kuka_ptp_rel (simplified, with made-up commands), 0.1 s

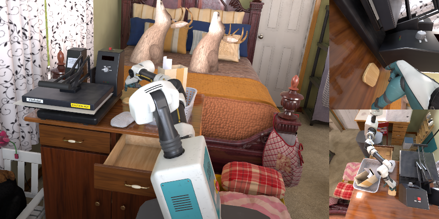R joints 0 115 46 112 -44 -37, 444 -859 220, -12 -55 -83, 98 -18 -2, 72, tips 15 -12 123, 16 105 124, 6 44 74, -10 40 67, -22 39 60. Torso joints 89. Camera 33 913 829, 12 -92 -36, -99 -16 7

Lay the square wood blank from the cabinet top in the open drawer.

PTP_REL {A1 -2.87, A2 0.15, A3 -0.99, A4 2.58, A5 2.58, A6 -1.56}
GRIP(71.7)
